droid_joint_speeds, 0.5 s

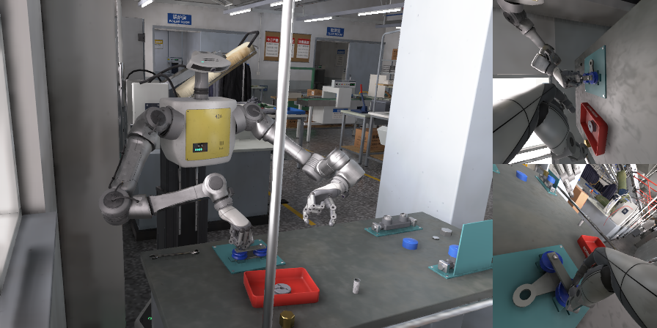R joints 32 42 -54 126 20 -81 56, 550 -118 48, -1 0 -100, 95 30 0, 0, tips 18 40 122, 19 63 124, 7 47 70, -11 45 62. L joints 43 38 -25 93 99 -71 -109, 698 103 153, 56 -53 -64, 66 75 -4, 43, tips 12 -10 134, 16 -91 135, 7 -47 80, -11 -43 71. Torso joints 775. Camera 1575 -855 678, -78 57 -25, 58 81 4

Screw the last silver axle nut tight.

[-0.01, -0.40, 0.01, -0.16, -0.44, -0.79, 0.74, 1.00, 0.000, 0.000, 0.000, 0.000, 0.000, 0.000, 0.000, 0.002, -0.002, 0.000, 0.003, -0.003, 0.00, 0.00, 0.00, 0.00, 0.00, 0.00, 0.00, 0.58, 0.000, 0.000, 0.000, 0.000, 0.000, 0.000, 0.000, 0.000, 0.000, 0.000, 0.000, 0.000, 0.001]
